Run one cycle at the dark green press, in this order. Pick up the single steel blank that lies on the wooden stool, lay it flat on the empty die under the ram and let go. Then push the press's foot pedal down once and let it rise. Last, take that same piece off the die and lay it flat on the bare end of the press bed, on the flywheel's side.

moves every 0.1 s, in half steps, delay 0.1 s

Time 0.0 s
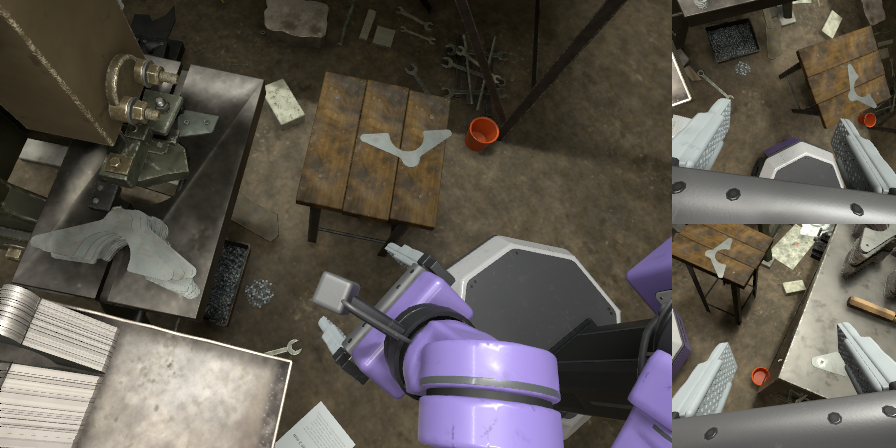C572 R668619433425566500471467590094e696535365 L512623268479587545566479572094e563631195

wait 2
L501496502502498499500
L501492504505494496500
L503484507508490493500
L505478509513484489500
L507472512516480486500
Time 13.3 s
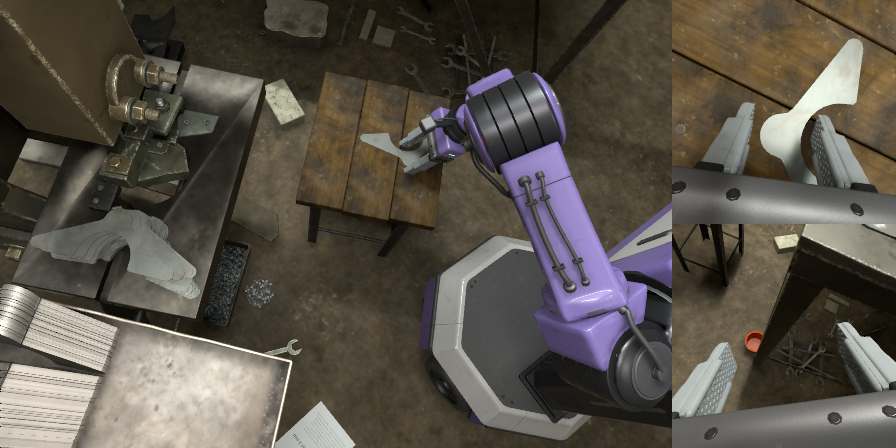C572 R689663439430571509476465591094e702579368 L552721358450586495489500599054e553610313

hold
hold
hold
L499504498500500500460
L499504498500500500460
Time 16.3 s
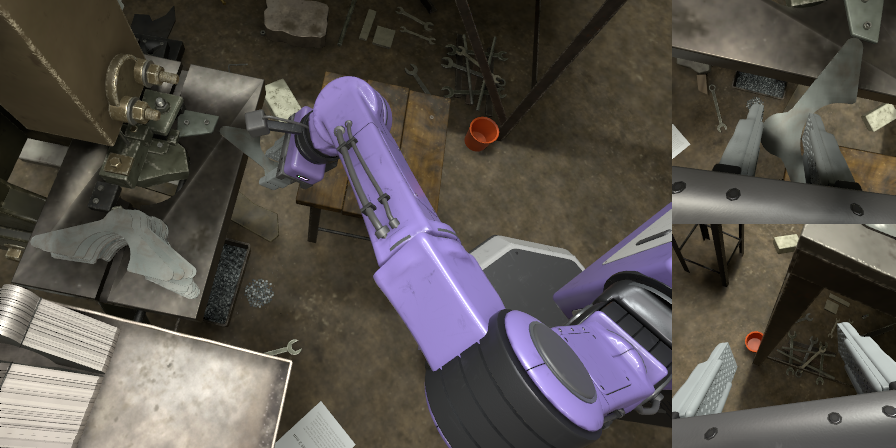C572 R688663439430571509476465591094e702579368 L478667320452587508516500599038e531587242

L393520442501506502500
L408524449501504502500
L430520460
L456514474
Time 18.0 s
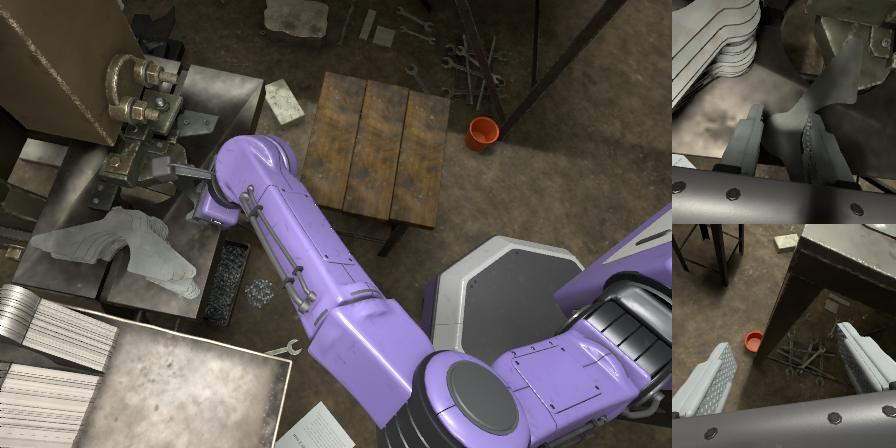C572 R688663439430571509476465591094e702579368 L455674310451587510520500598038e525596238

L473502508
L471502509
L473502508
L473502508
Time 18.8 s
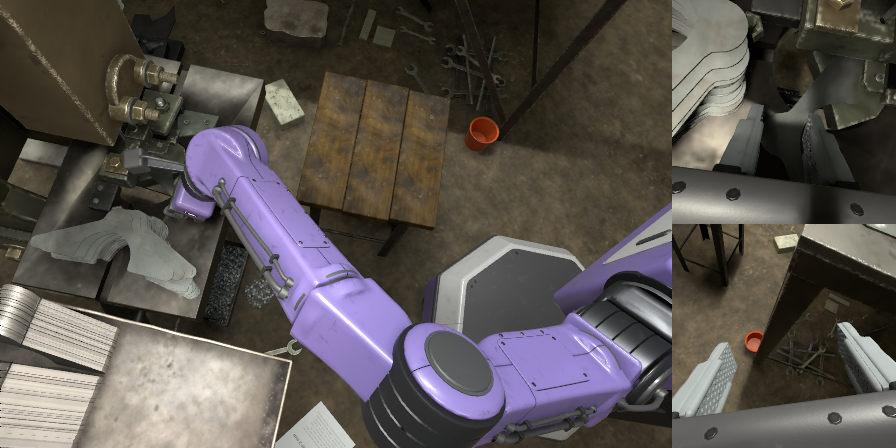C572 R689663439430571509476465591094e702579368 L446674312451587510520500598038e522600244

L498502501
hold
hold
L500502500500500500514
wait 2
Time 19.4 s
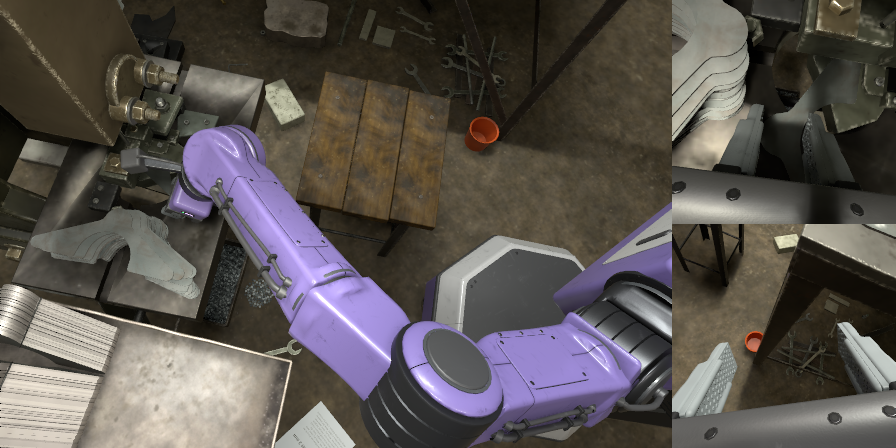C572 R689663439430571509476465591094e702579368 L446674312451587510520500598046e522600244

hold
L504500499
L512494498
L530488495
L555486492e520474473
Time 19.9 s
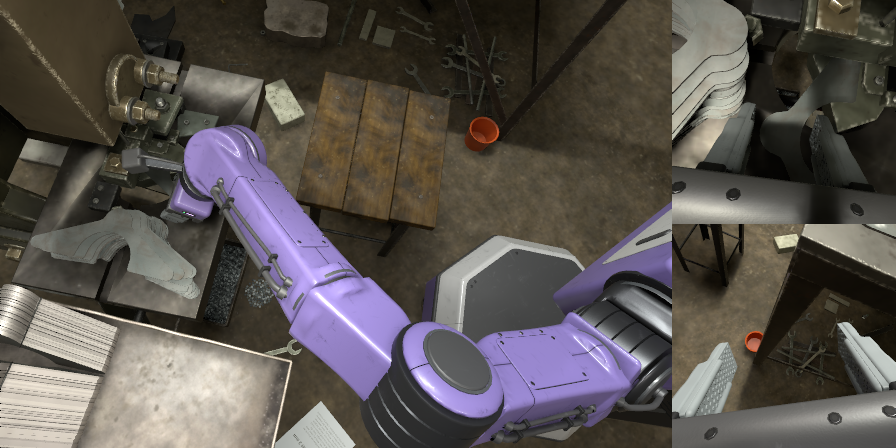C572 R688663439430571509476465591094e702579368 L446674312451587510520500598052e522599243

L577486499e524466474
L593488515e526462484
L604486534e525462499
L612484548e525462514
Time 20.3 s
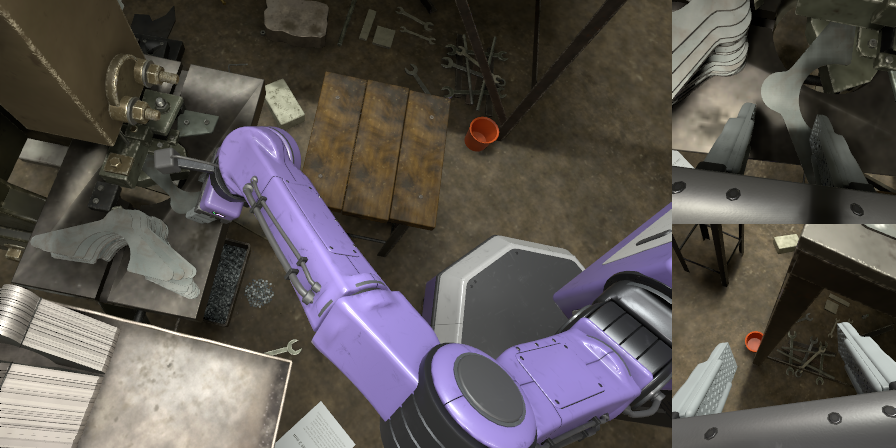C572 R688663439430571509476465591094e702579368 L461671313451586510520500598052e527592239

L616488555499500498460e524464525
L616496555500502500460e521466533
L603526547500504500460
L578564531500506500481
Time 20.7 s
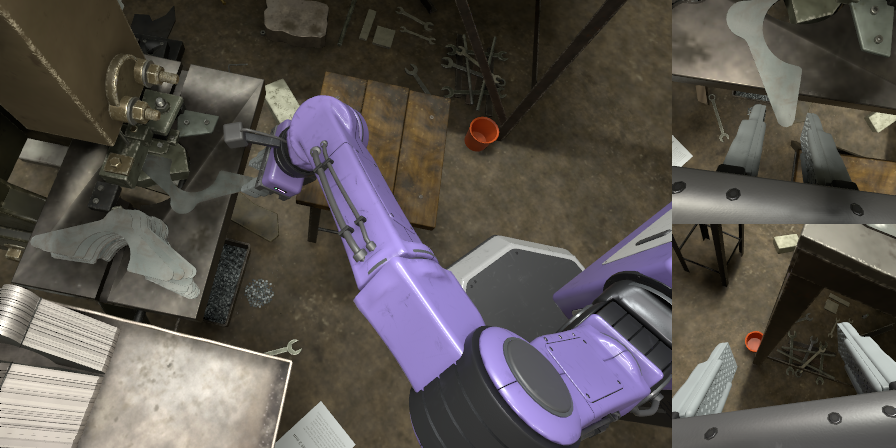C572 R689663439430571509476465591094e702579368 L481670322450586510521500598012e531586244

L547602510501508497500
L519620495502512499500
L503628484502512499500
L497628480503512501500
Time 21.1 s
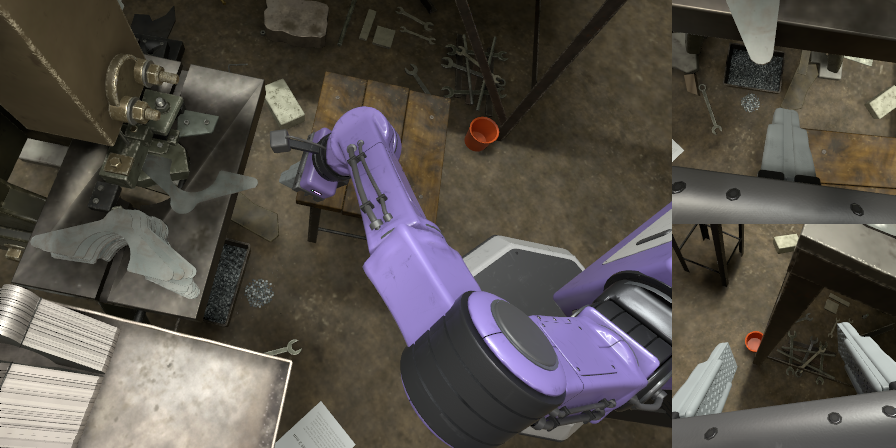C572 R688663439430571509476465591094e702579368 L489687324451586513526500597000e526592250

L494628479502512499500
L494628479502512499500
L492628479503512501500e467572525
L492628479501512502500
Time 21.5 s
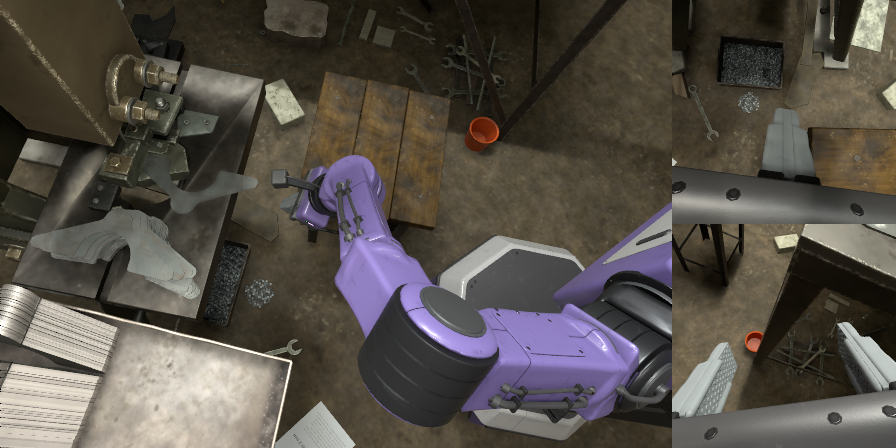C572 R688663439430571509476465591094e702579368 L488710320452586517533499595000e519604253

L492628479501512502500
L492626479503510501500
L492628479503512501500
L491628482503512501500
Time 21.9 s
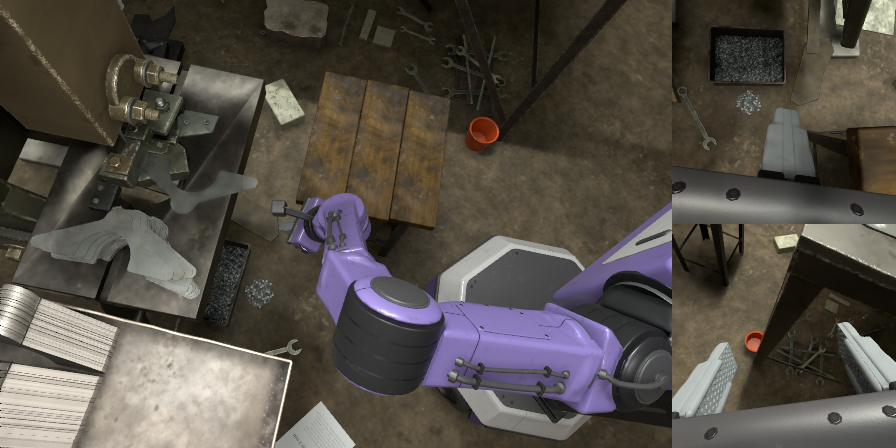C572 R688663439430571509476465591094e702579368 L487733317453586521539499592000e514619257

L488628490501518502500
L483626500503524503500
L480616516503532503500
L477600530506538504500
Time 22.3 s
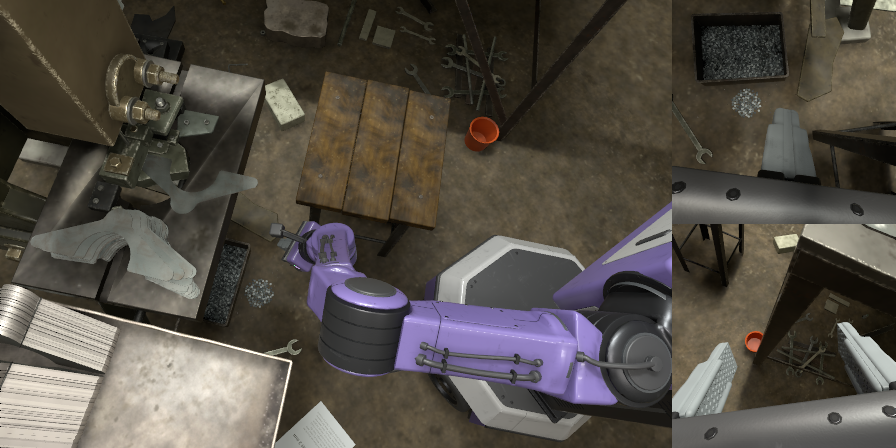C572 R688663439430571509476465591094e702579368 L485756316455585527550498587000e514638262

L476576545506542504500
L475552554504544505500
L474532561504546505500
L474520567504546505500
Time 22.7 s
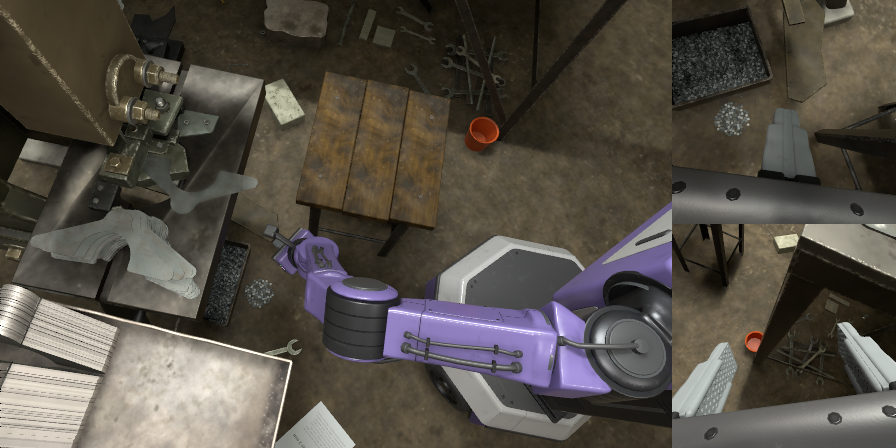C572 R688663439430571509476465591094e702579368 L481770323462583540570498572000e516651265

L474514567506546504500
L476512569506546504500
L476510567507544506500
L473510565505544507500
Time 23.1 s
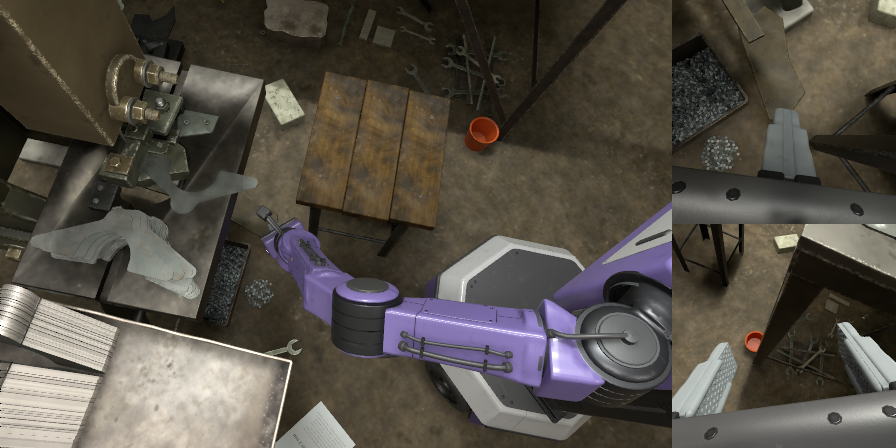C572 R688663439430571509476465591094e702579368 L477773336473581552587498549000e520662266

L476510556504538505500
L480508539503530503500
L491506521503518503500
L495502510
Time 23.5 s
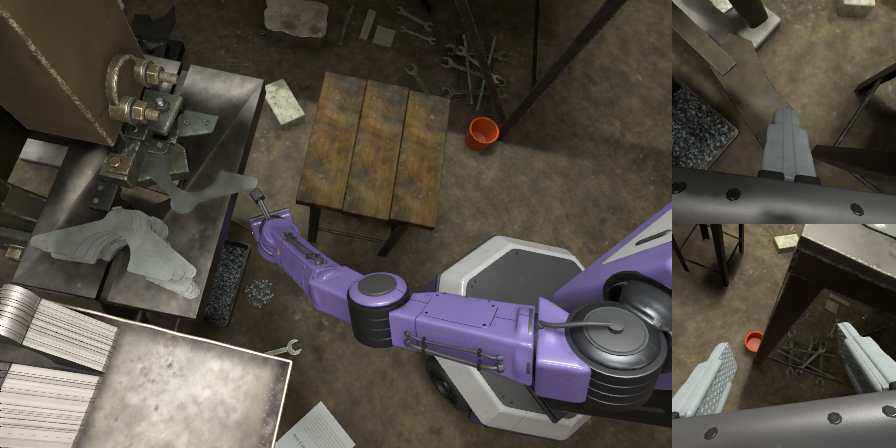C572 R688663439430571509476465591094e702579368 L473775345483580558596499528000e528674272

hold
L499500503500500500500
hold
hold
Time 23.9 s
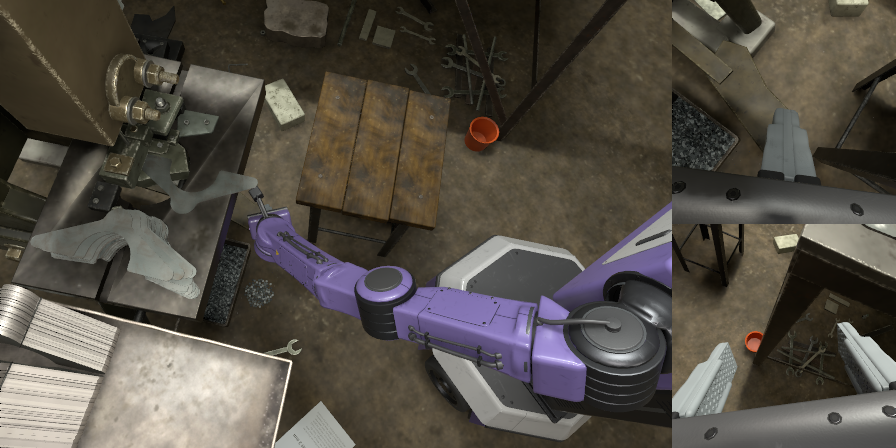C572 R688663439430571509476465591094e702579368 L473775345484579559596500526000e530675273

hold
R500502500 L500502500
R500510500e500508500 L500508500e500512496
R500522500e500520500 L500520500e500524496
R499534498e499534498 L500534500e498536494
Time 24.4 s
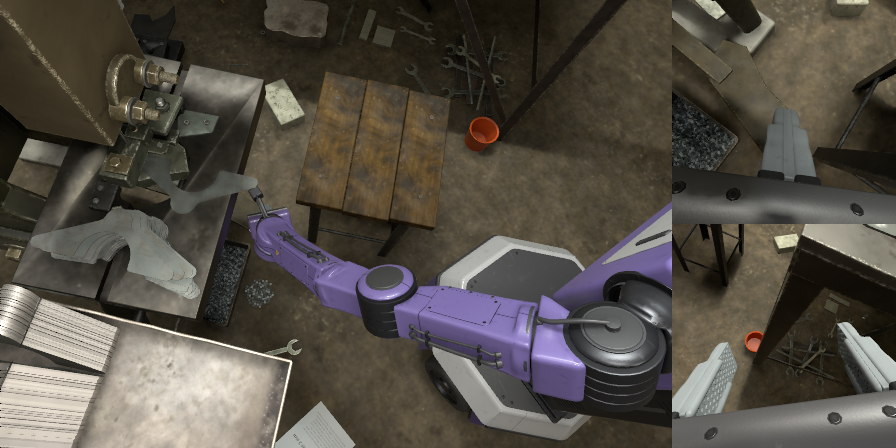C572 R689664439430571509476465591094e702581368 L473776345484579559596500526000e530677273

R499546498e500544500 L500546500e501546502
R500556500e501552502 L500556500e513558512
R500560500e501554504 L498560501e520564520
R500558500e501554504 L498558501e517564517
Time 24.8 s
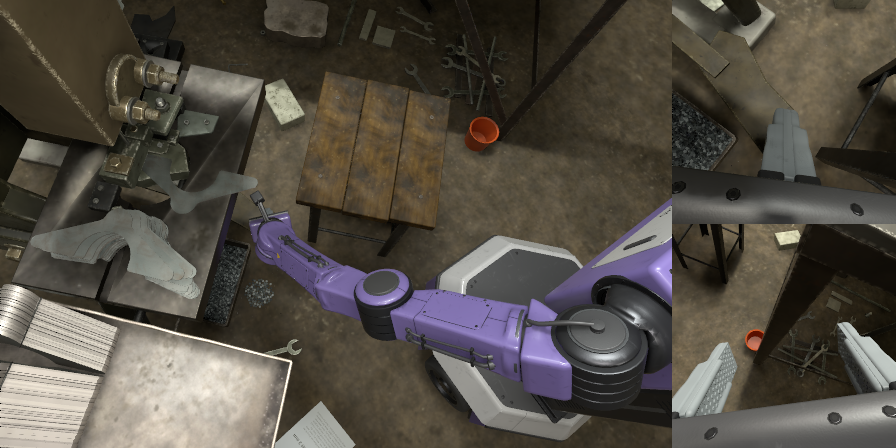C572 R688673439430571509476465591094e702589368 L473784345484579559596500526000e532687275

R500554500e500552500 L500554500e507558508
R500550500e500550500 L500552500e503552503
R500550500e500550500 L500550500e503552503
R500548500e500548500 L500548500e500550500
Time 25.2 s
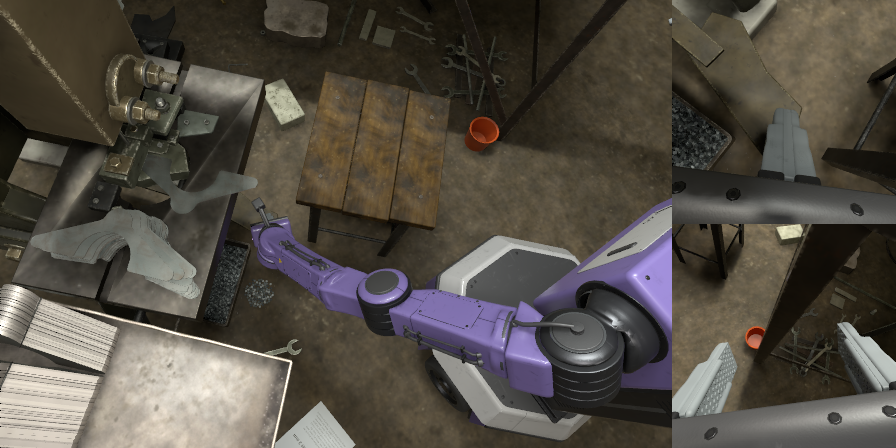C572 R688681439430571509476465591094e703596368 L473793345484579559596500526000e533694276

R500546500e500548500 L500546500e497546497
R500548500e500548500 L500548500e500548500
R500546500e499548498 L498546501e497546499
R500548500e500550500 L500550500e501550502
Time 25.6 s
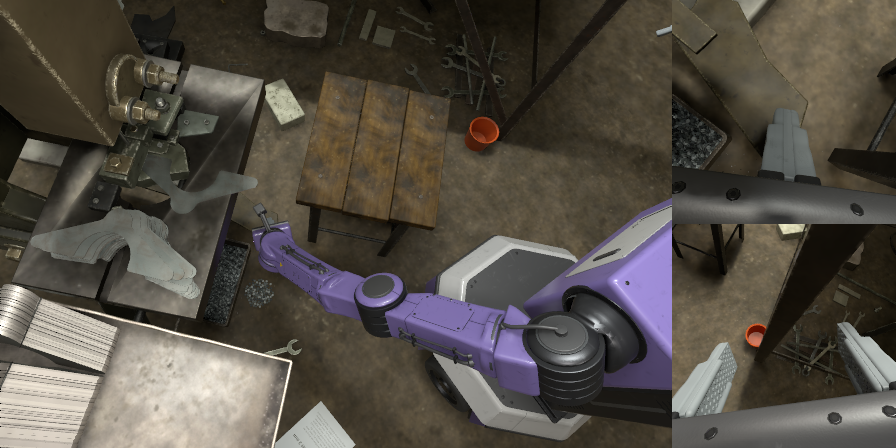C572 R688691439430571509476465591094e703607369 L473803345484579559596500526000e533705276

R500548500e500550500 L500550500e500550500
R500550500e500550500 L500550500e501550502
R500550500e500550500 L500548500e497548499
R500550500e500550500 L500554500e503552503
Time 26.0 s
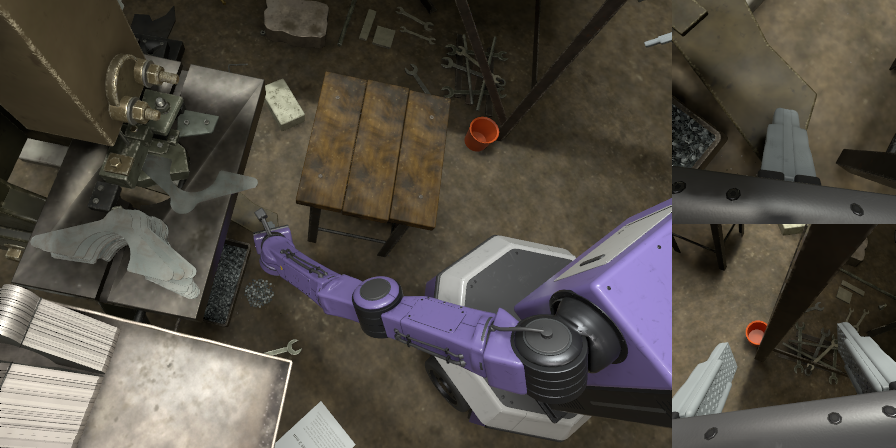C572 R688699439430571509476465591094e703614369 L473810345484579559596500526000e533712276

R498550501e499550498 L502560499e503554501
R498548501e499550498 L504562499e505556502
R498546501e499548498 L506562498e504554500
R496544501e499546498 L507564497e502552499
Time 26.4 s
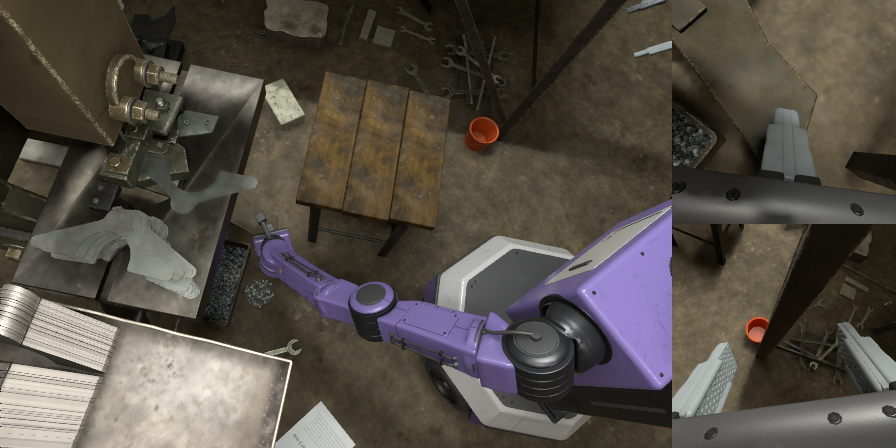C572 R689709439430570509476465591094e703625369 L472818346484579559596500527000e531722275

R496538501e498544494 L509558497e491544488
R496526501e498534494 L512550498e489532489
R496512501 L512540498e499522496
R496504501 Le509518507
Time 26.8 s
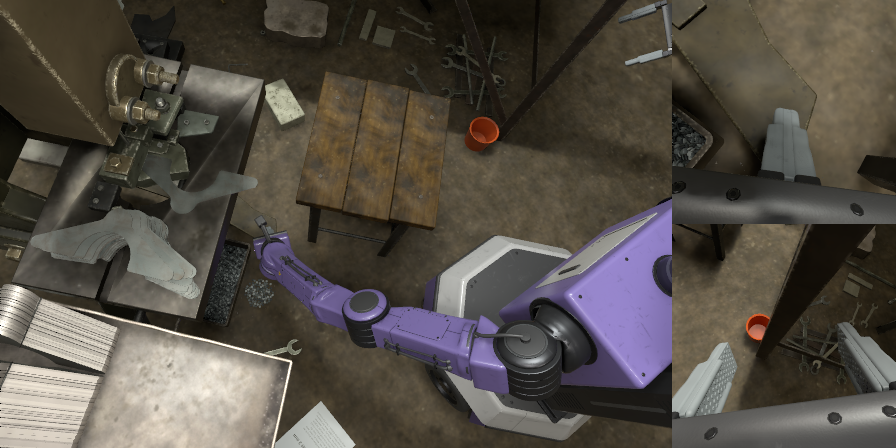C572 R689715439430570509476465591094e702632368 L471823346482578560596501527000e528726271

hold
hold
hold
R496498501 L514526497
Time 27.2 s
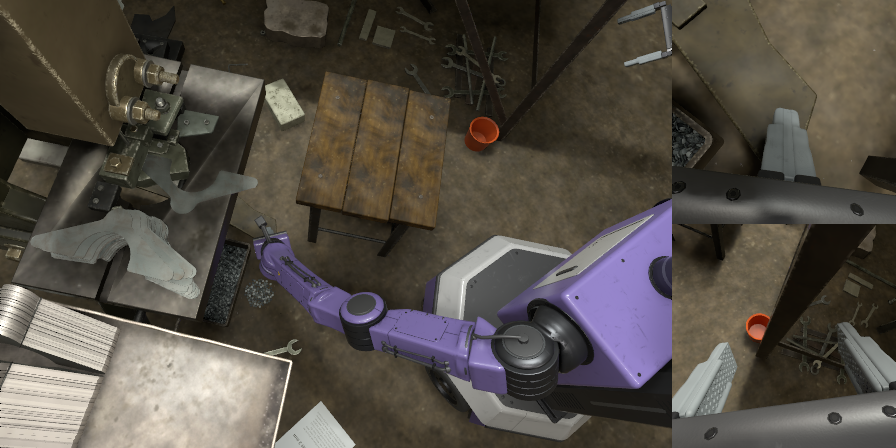C572 R689715439429570509476465590094e702632368 L471824346482578560596501527000e528726271

R496492501e500490500 L514520497e516504513
R496478501e500476500 L514508497e516492515
R496464501e500462500 L514494497e519480516
R496452501e500452500 L512478498e512466510
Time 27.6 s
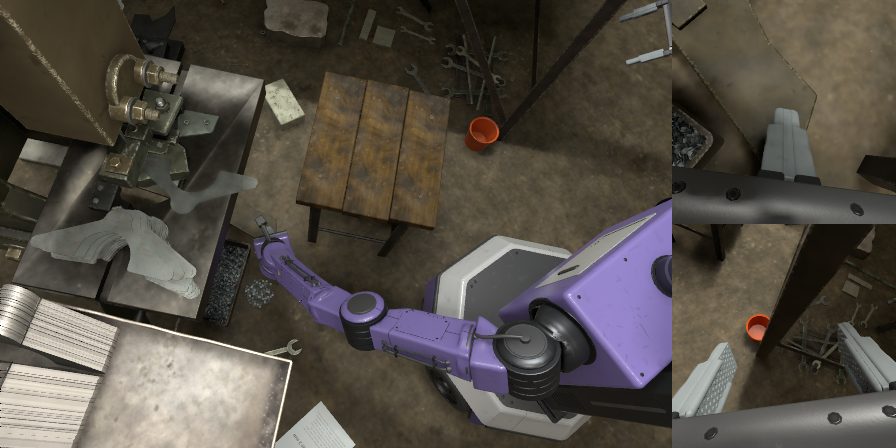C572 R689712439430570509476465591094e702628368 L472821346483578560596501527000e528723271

R496442501e500446496 L512466498e503452501
R496438501e500444496 L508458499e497446499
R498444501e501446497 L506460498e501450502
R498448501e500448500 L504464499e507456508
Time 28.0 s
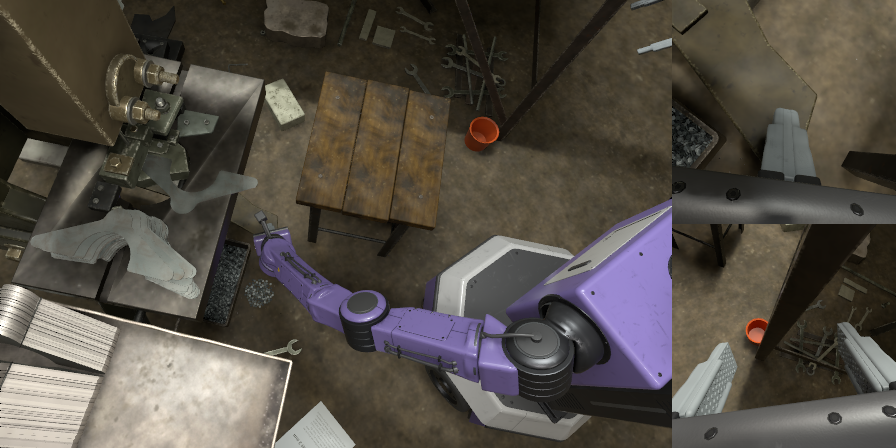C572 R689701439430571509476465591094e702619367 L473812345484579559596500526000e526712270

R498452501e500450500 L502464499e510460509
R498450501e500448500 L500462500e507458508
R500452500e500450500 L501452502e503454503
R500452500e500450500 L500448500e500450500
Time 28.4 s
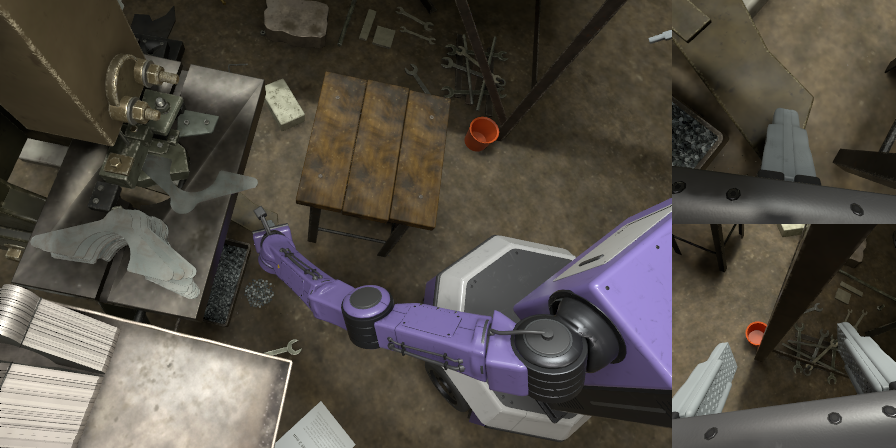C572 R689692439430571509476465591094e702610367 L473804345484579559596500526000e527704271

R500452500e500450500 L500450500e500450500
R500450500e500450500 L500450500e500450500
R500452500e500450500 L500450500e501452502
R500450500e500450500 L500450500e500450500
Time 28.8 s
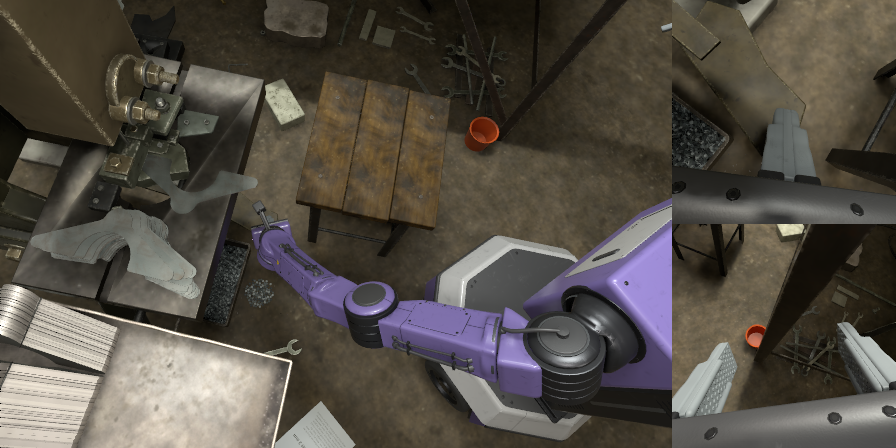C572 R689683439430571509476465591094e702601367 L473795345484579559596500526000e527695271

R500454500e500452500 L502454499e503454501
R500454500e500452500 L500454500e503454501
R500454500e500452500 L500452500e500452500
R500454500e500452500 L500454500e503454501
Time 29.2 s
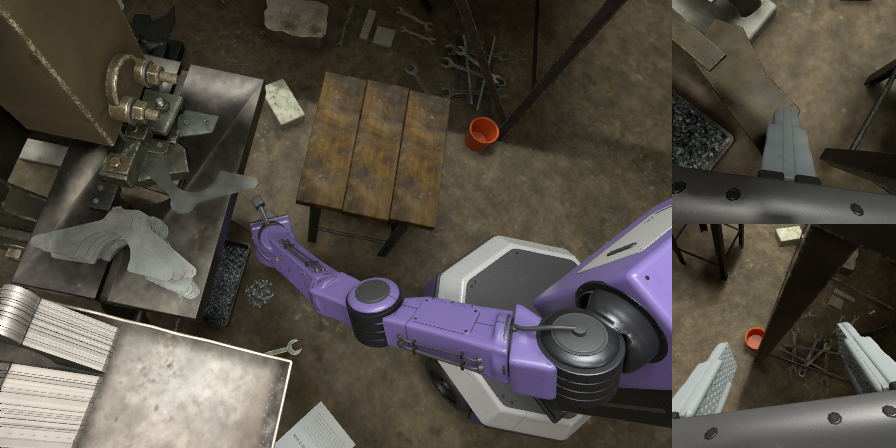C572 R688675439430571509476465591094e702592367 L473787345484579559596500526000e528687271

R500460500e500454504 L500460500e510462509
R500472500e500462506 L502474499e518476515
Re500478504 L500486500
hold
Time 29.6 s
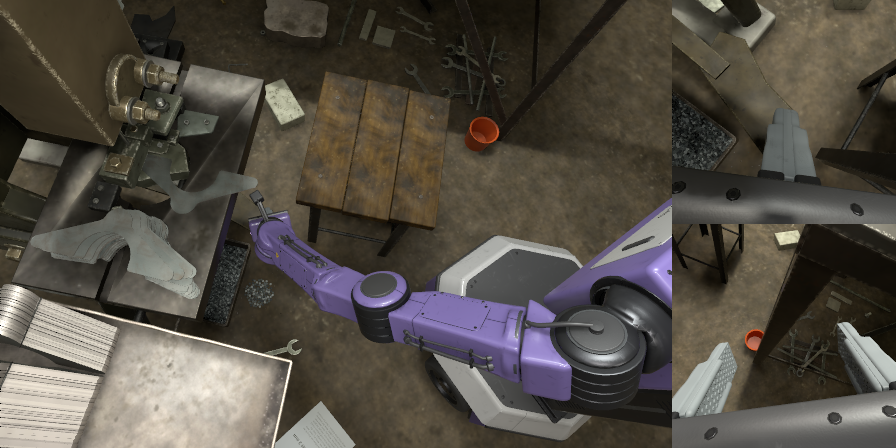C572 R689669439430571509476465591094e702585368 L473781345484579559596500526000e530681273

L500500500
hold
hold
hold
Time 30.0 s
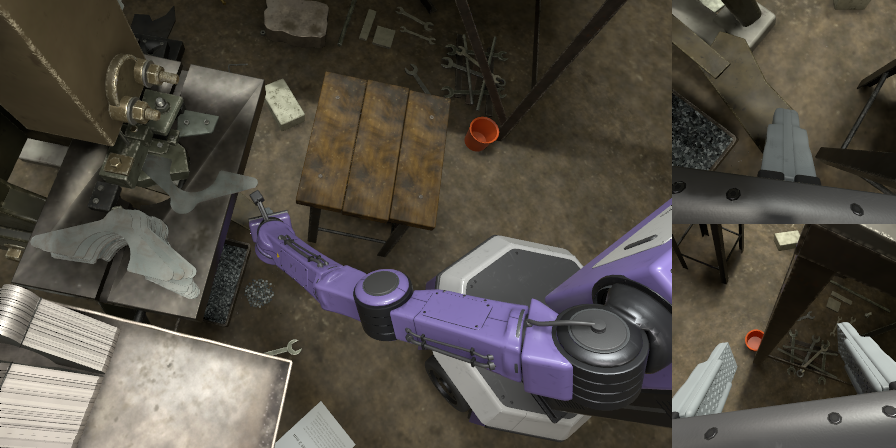C572 R688669439430571509476465591094e702585368 L473781345484579559596500526000e530681273

L503494490500492500500
L507486478499484498500
L514478458497472497500
L522474445496462495500
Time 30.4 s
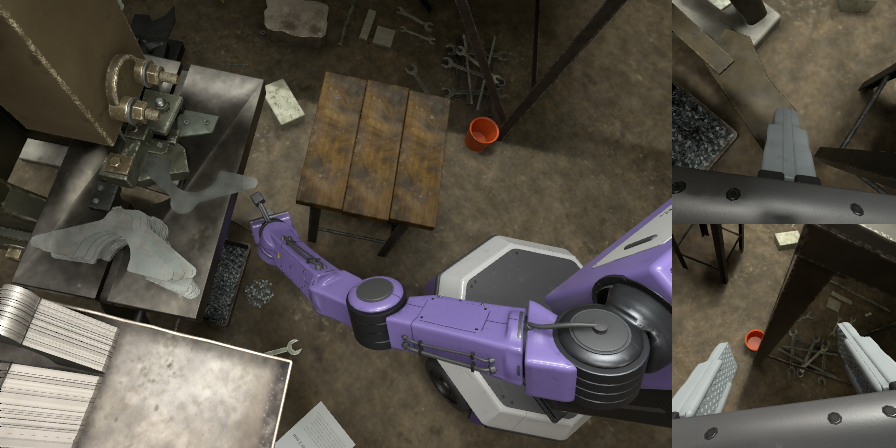C572 R688669439430571509476465591094e702585368 L474780343481580557595500532000e527678269

L526474433496456495500
L526474426496454495500
L523474423496454495500
L521470426494452496500
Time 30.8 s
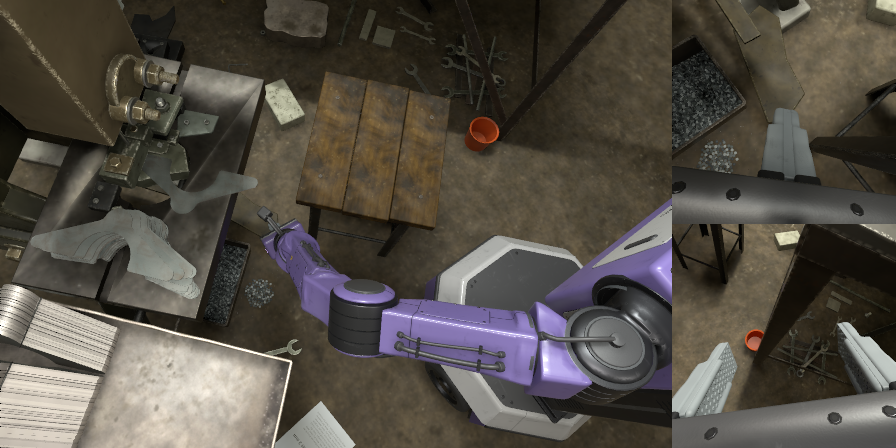C572 R688669439430571509476465591094e702585368 L479774330467581548581498559000e516657266

L521464430494452496500
L523454436494454496540
L523434442494454496540
L522412451496456495534
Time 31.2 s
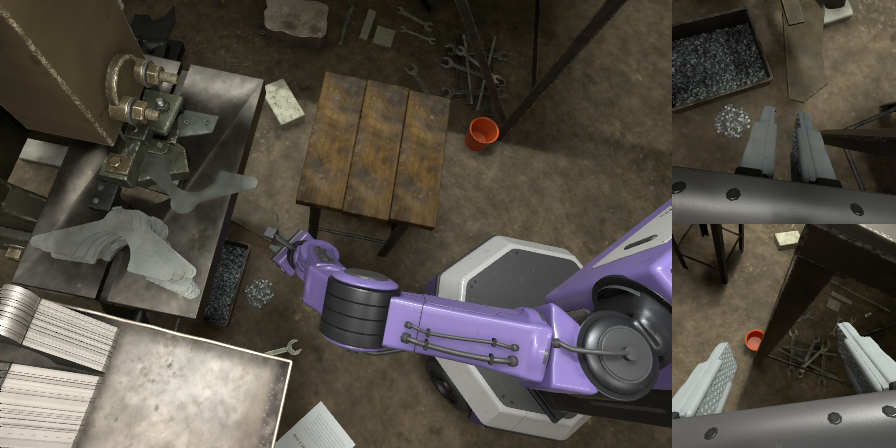C572 R688669439430571509476465591094e702585368 L483766318457584535560498580040e514643266

L520390469496462495500
L515376484497468497500
L511368502497476497500e526376505
L507366512497484499500e536374512
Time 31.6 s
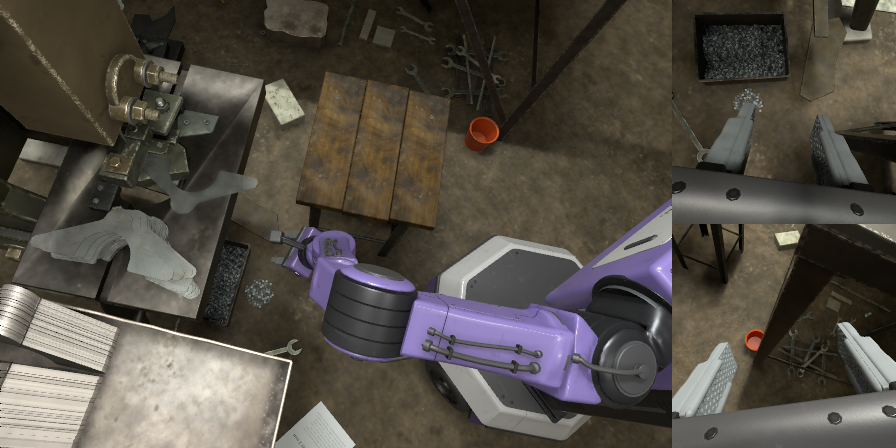C572 R688669439430571509476465591094e702585368 L486745313453585524542498591052e516623264

L503364520497488499500e549376516
L500364523497490499500
L502364527497490499500
L502362527498490501500
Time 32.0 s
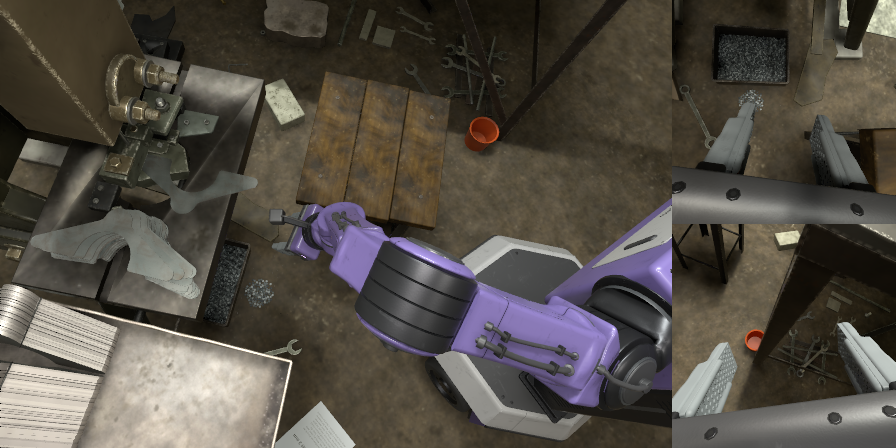C572 R688669439430571509476465591094e702585368 L487722316452586519534498594052e525602265

L502362527498490501500
L502362527498490501500
L502362527497490499500
L502362527499490498500
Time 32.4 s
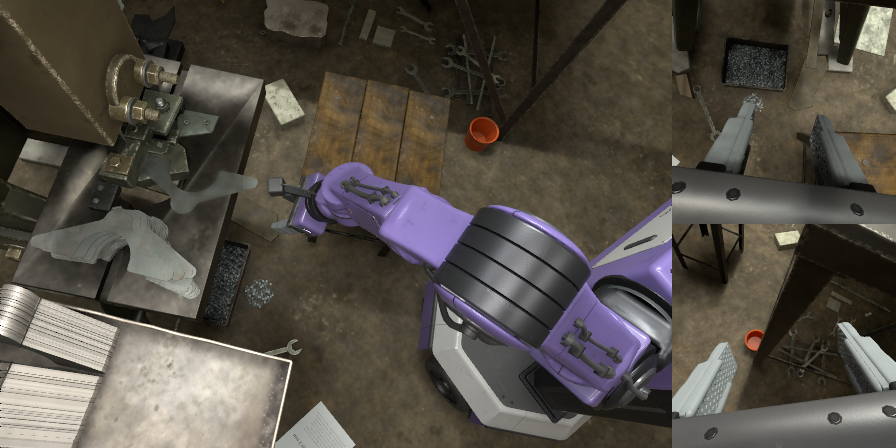C572 R688669439430571509476465591094e702585368 L487698319451586514527500596052e539585264

L496364525499492498500
L486368520499492498500
L455390500500494500500
L422418480500494500500
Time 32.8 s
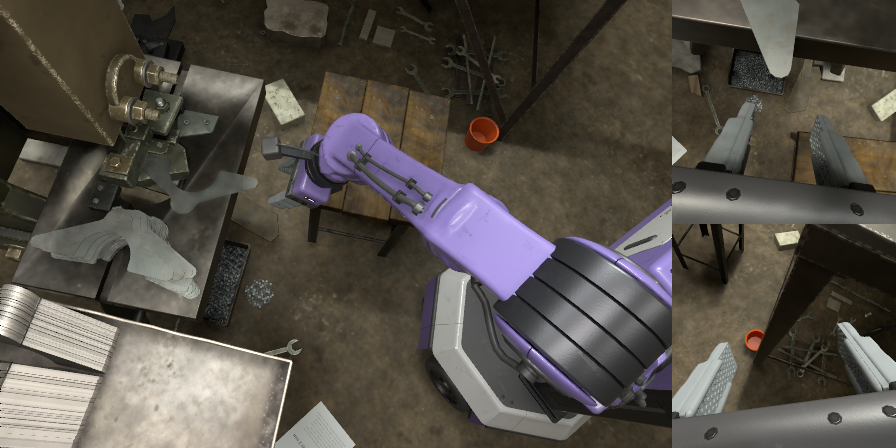C572 R689669439430571509476465591094e702585368 L484675322451587511522500598052e544580254

L394458461
L382486452e459532475
L383504454e456538484
L392506461
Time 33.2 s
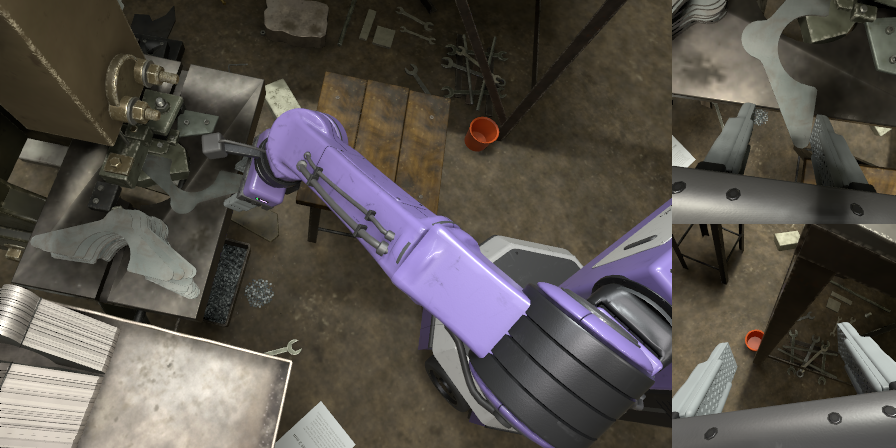C572 R688669439430571509476465591094e703585368 L465670314452587510520500598052e538585249

L406508477
L420510491
L435512503
L447512507
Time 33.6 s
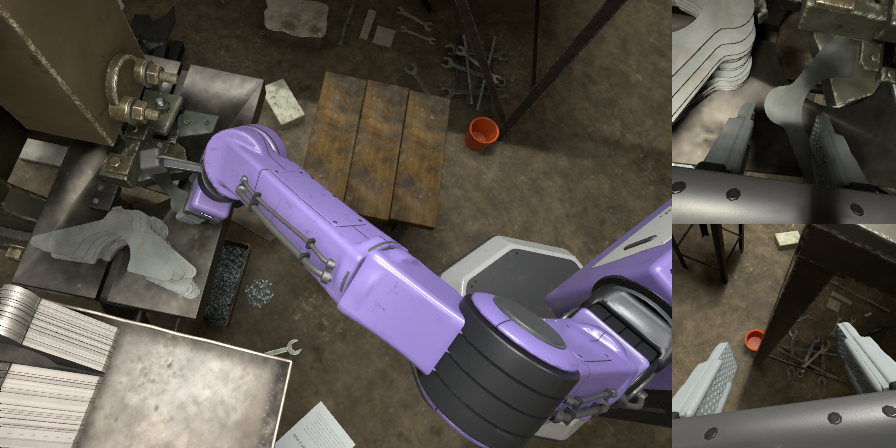C572 R688669439430571509476465591094e702585368 L450672311452587510520500598052e530592249

L467512508
L484512504
L497510503
hold
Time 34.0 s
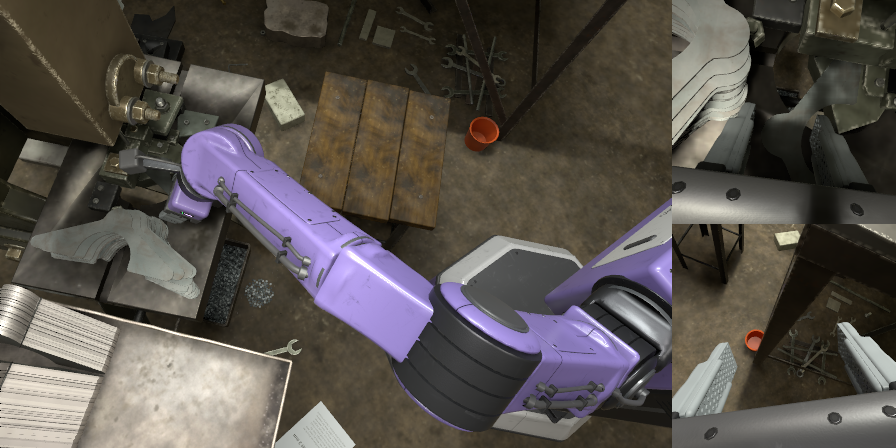C572 R688669439430571509476465591094e702585368 L445674312451587510520500598052e528595251

hold
hold
L500500500500500500460
L500500500500500500460
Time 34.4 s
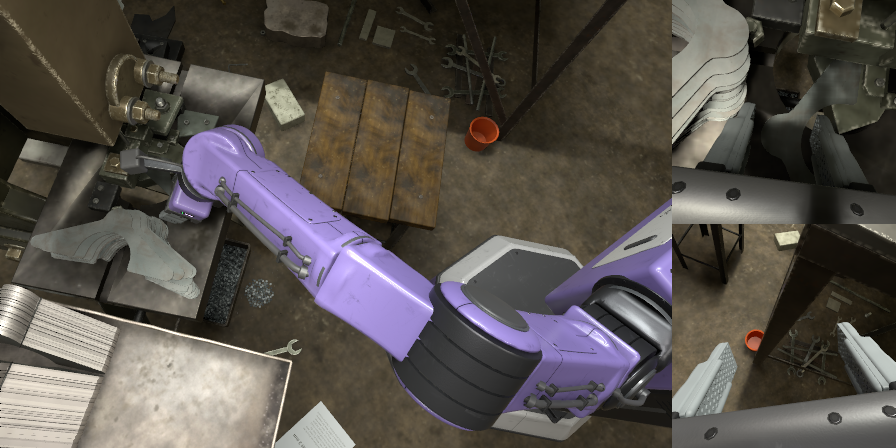C572 R688669439430571509476465591094e702585368 L446674312451586510520500598052e528595252

L500500500500500500462
hold
L507500497
L521500494
L538500492
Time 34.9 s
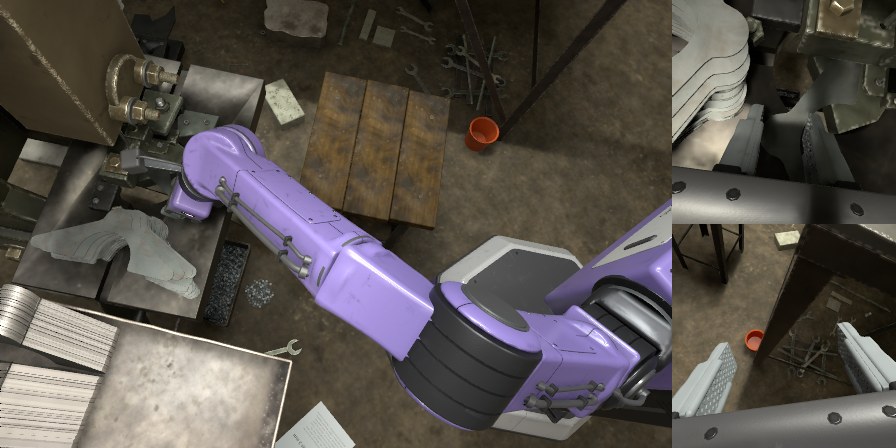C572 R688669439430571509476465591094e702585368 L446674312451586510520500598038e528595251

L548498491
L555490492
L561474497
L564466517e538462499
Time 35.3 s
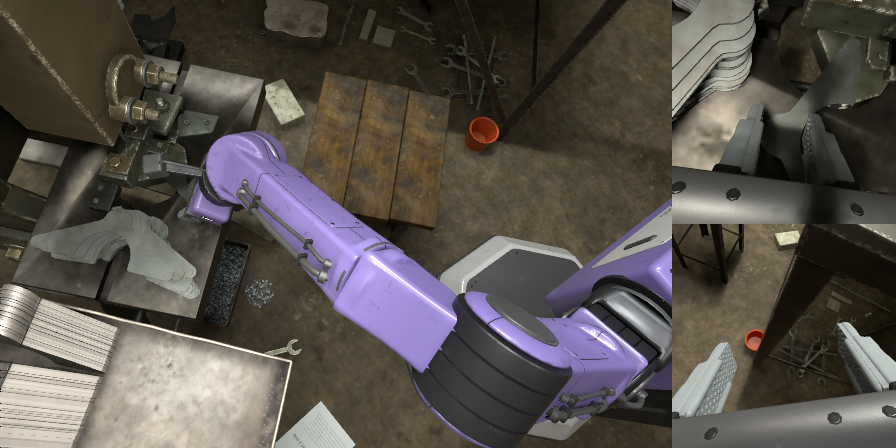C572 R688669439430571509476465591094e702585368 L455673310451586510520500598038e533589247

L561466548e531468525
L550476582e518480555
R500500500 L539486609499498498500
L530492626
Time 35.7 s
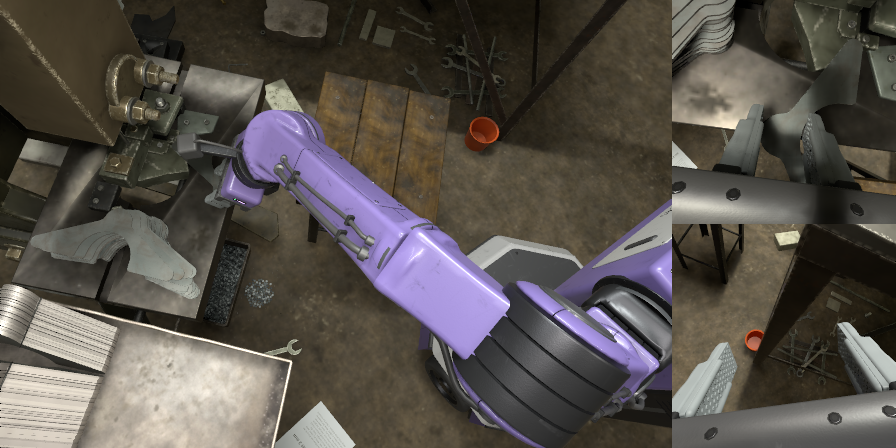C572 R689669439430571509476465591094e702585368 L465668320451586510520500598038e538585255

L526496633502498499500
L521496635
L514498636
L488500624
